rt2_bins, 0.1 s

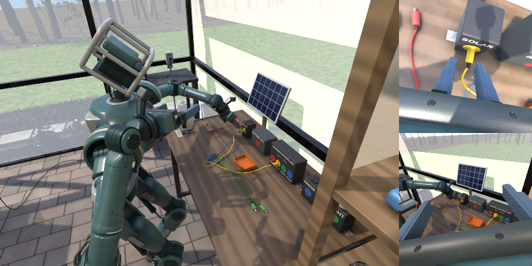R 274 -206 1283, 52 85 -7, 84 -50 18, 110. L 521 365 886, 57 13 -81, 35 -93 10, 29. Base. Camera 355 -821 1575, -4 85 -52, 100 1 -6

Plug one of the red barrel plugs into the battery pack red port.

0 128 128 128 128 128 128 0 121 142 127 131 129 130 184 128 128 128
